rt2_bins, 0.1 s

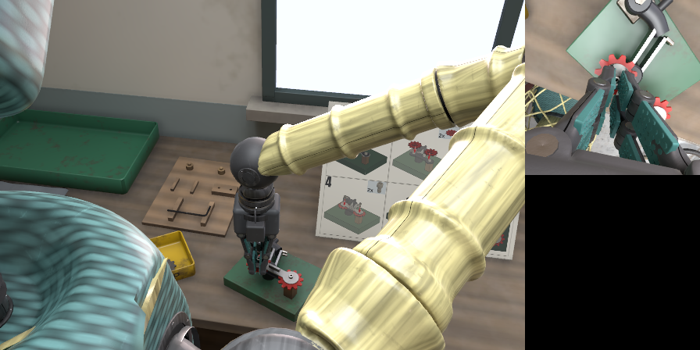R 555 -125 98, -1 0 -100, 9 -100 0, 7. Camera -182 -251 897, 77 12 -62, 15 -99 -1

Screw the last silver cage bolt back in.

0 128 129 128 128 128 110 255
